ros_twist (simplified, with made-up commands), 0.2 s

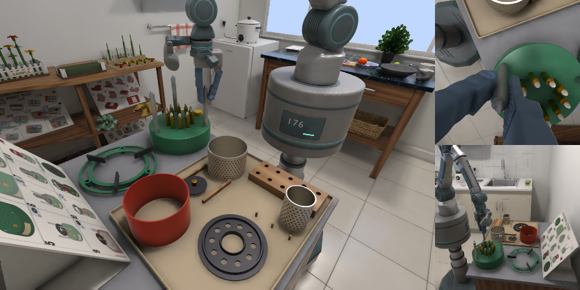R 320 -312 175, 0 1 -100, 59 -81 0, 15. Base. Camera 917 19 454, -75 -35 -56, -43 90 2

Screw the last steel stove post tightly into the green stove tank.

twist: {linear: {x: -0.013, y: -0.007, z: 0.000}, angular: {x: 0.01, y: 0.03, z: -2.06}}
gripper: {position: 0.009}
cmd_vel: {linear: {x: 0.000, y: 0.000}, angular: {z: 0.00}}
